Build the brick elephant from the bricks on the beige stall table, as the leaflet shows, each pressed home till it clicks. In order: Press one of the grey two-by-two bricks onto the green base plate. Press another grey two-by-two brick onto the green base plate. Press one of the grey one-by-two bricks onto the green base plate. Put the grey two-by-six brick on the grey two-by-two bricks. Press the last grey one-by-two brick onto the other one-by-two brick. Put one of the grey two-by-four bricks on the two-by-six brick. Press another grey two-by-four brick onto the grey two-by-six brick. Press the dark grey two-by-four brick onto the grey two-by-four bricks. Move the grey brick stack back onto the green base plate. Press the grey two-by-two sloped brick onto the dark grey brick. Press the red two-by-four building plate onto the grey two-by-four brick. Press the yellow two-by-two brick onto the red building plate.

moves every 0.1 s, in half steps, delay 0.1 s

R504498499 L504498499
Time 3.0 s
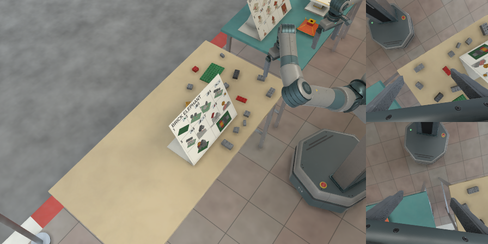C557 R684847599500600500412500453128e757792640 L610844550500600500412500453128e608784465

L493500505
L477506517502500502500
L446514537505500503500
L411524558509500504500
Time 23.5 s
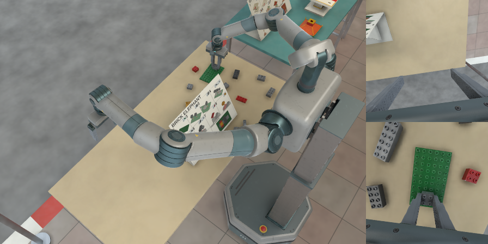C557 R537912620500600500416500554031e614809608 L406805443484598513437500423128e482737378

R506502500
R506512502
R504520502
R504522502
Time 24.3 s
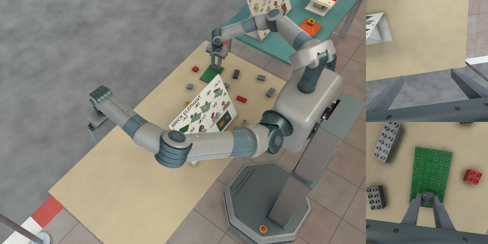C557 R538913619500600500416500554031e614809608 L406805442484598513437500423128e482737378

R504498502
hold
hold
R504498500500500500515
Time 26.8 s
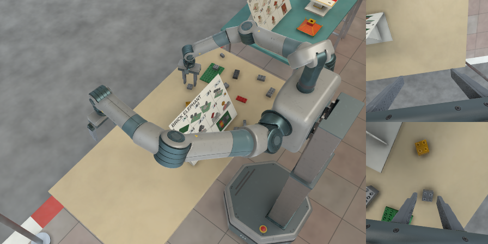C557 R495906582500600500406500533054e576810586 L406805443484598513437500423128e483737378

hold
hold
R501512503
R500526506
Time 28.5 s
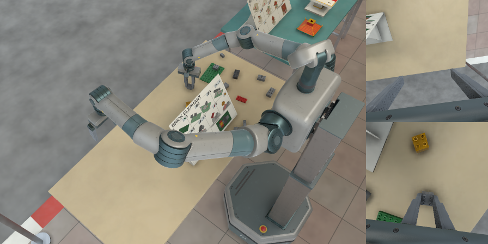C557 R495914583500600500406500533031e575814583 L406805443484598513437500423128e483737378

R558442537500510500500
R592452561500516500500
R615466577498520499500
R628486584498524499500
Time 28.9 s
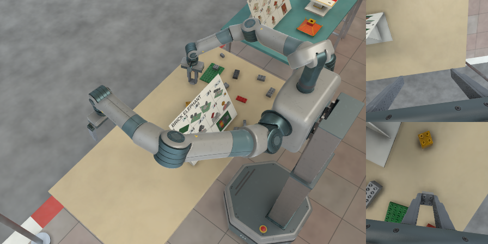C557 R502905588500600501407499538031e583808592 L406805443484598513437500423128e483737378

R626498584498524499500
R611512571498520499500
R589524558500516500500
R557530536500510500500
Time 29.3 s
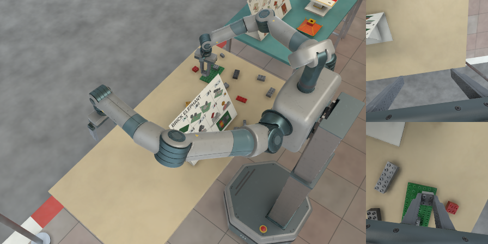C557 R522904602500600500413500549031e602806604 L406804443484598513437500423128e483737378

R531530519501506498500
R512520507
hold
hold
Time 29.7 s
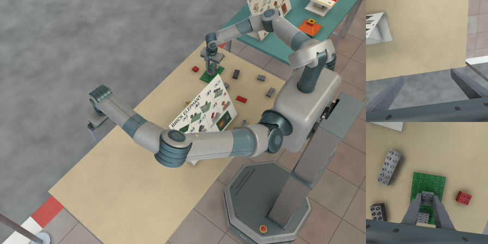C557 R529909606500600500415500553031e607808606 L406805443484598513437500423128e482737378

hold
R503498499
hold
R503502499499500502500
R503508499
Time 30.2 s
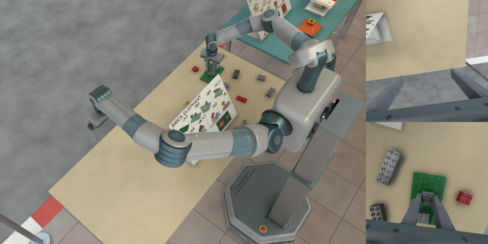C557 R529909606501600500415501553031e607808605 L406805443484598513437500423128e483737378

R505512498501502503500
R504512500
R505508498
hold
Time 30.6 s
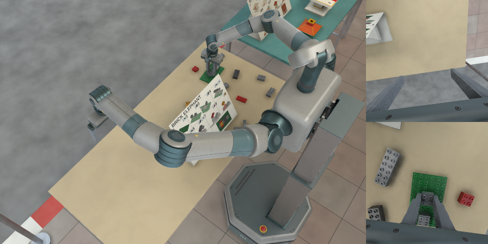C557 R529911606500600500416499554031e608809605 L406805443484598513437500423128e482737378

hold
R506500502
R503500503
R498500504
R496500500
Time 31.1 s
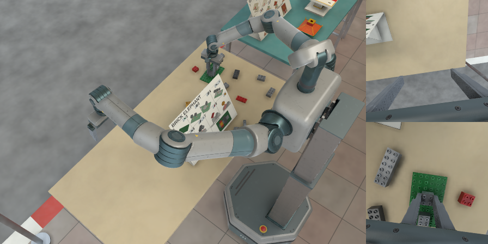C557 R529912606499600500416499554031e608809605 L406805443484598513437500423128e482737378

R500500496
hold
R506502496
R504508500
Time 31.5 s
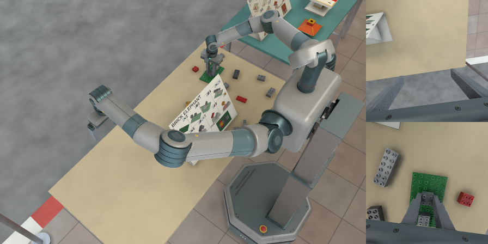C557 R529912606500600501416499554031e607810605 L406805443484598513437500423128e482737378

R504518500
R504522500
R504522500
R504512500
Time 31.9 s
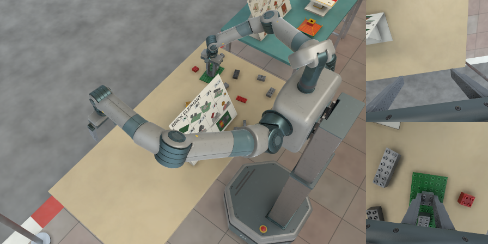C557 R529912606499600501416499554031e607810605 L406804442484598513437500423128e482737378

R504504500
R504500500
hold
hold
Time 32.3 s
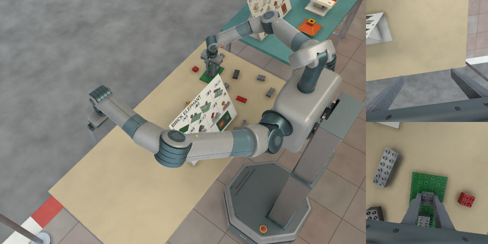C557 R529912606499600500416499554031e607810605 L406805443484598513437500423128e482737378

hold
hold
hold
R504500502500500500515
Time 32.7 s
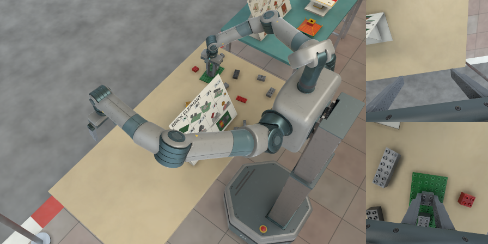C557 R529912606499600500416499554031e608810605 L406805443484598513437500423128e483737378

hold
hold
R503498499
R503494499
R503478499e497486501
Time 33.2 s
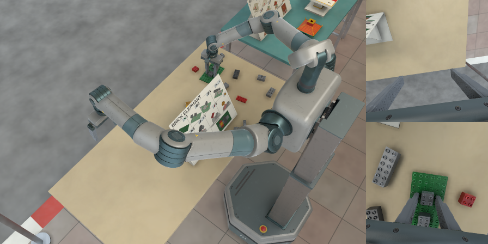C557 R529913606500600500416499554046e608810605 L406805443484598513437500423128e483737378

R505462504500500500508e500476504
R517448528500506500500e517468511
R531448556500514500500e526474515
R552460595498524499500e543480517
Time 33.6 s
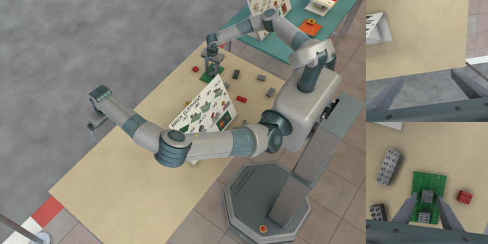C557 R529908607500600501416499555054e609807606 L406805443484598513437500423128e482737378

R567474622498532499500
R576490641498538499500
R578500642500538500500
R569508627500534500500
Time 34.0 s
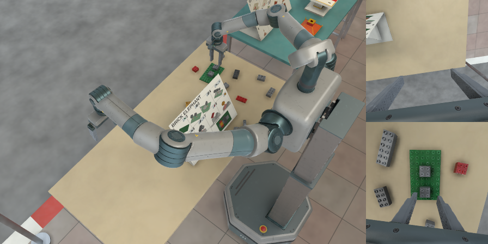C557 R539903625500600500426500567054e617804609 L406805443484598513437500423128e482737378

R557510605502528501500
R541516575502520501500
R527518545502512501500
R514514523
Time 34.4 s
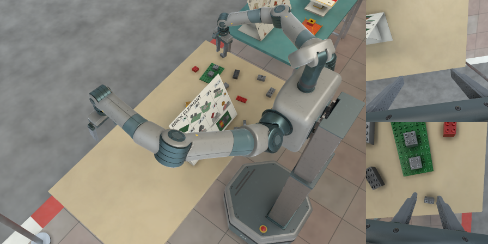C557 R549905644500600499439500579054e621806610 L406805443484598513437500423128e482737378

hold
hold
hold
hold
hold
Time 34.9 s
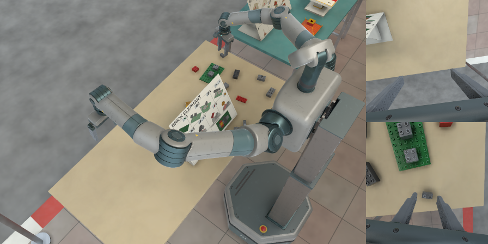C557 R550907647500600500441500581054e621808610 L406805443484598513437500423128e482737378

R501498498500502500500
hold
hold
hold
hold
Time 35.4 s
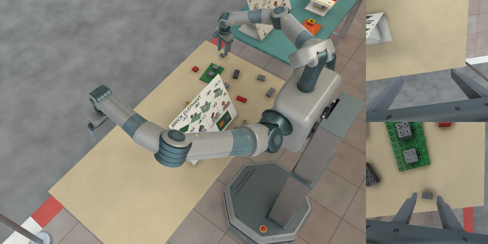C557 R550907647500600500441500581054e621808610 L406805443484598513437500423128e482737378

R504512500500498500500
R504526502501496498500
R504536502
R502534501
R502524501
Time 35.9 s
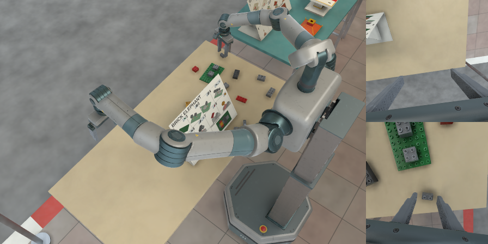C557 R550910647501600500440501580054e619810609 L406804443484598513437500423128e482737378

R503514499
R503506499
R503502499502500501460
R503500499502500501460
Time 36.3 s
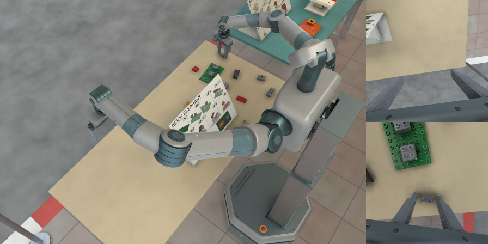C557 R550914647501600500440500580054e618812608 L406805443484598513437500423128e482737378

R503498499500500500460
R503498499500500500490
R501494498500500500490
R502480496500500500490
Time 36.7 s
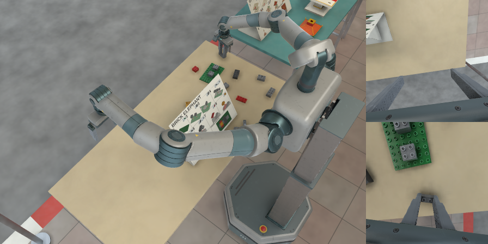C557 R550914647501600500440500580031e618812608 L406805443484598513437500423128e482737378

R497460490499498502500
R483442463499492502500
R464434429500484500500
R445442391500478500500e479460504
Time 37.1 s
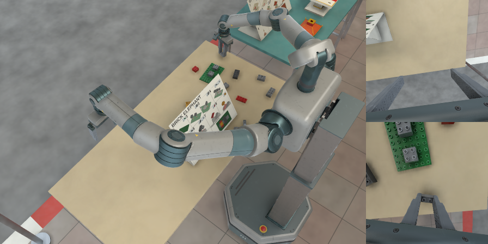C557 R549909646500600500439500579031e620809609 L406805443484598513437500423128e482737378

R433458367500474500500
R426472353498470499500
R423480350498470499500
R424490352498470499500
